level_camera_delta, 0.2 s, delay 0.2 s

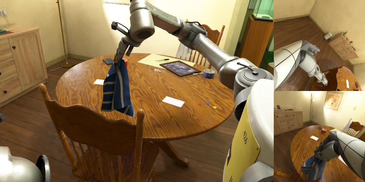R -70 313 827, -40 91 7, 2 -7 100, 0, tips 17 42 135, 26 52 135, 7 51 134, -11 46 60. L -263 214 235, -2 35 94, 88 -43 18, 104, tips 9 10 133, 25 -112 135, 7 -113 135, -11 -113 131. Camera 680, 2 49 87, 100 -4 0

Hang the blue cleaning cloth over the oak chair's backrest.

R457445450499511501500t505540480i494482491m498485490r500499501 L500500499500500500500
